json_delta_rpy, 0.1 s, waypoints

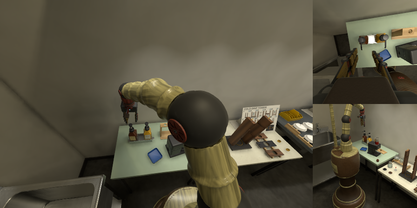R 566 315 1148, 15 8 -99, -4 -99 -9, 50. Base. Camera 60 188 1745, 73 -7 -67, -9 -100 0

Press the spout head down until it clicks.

{"done": true}
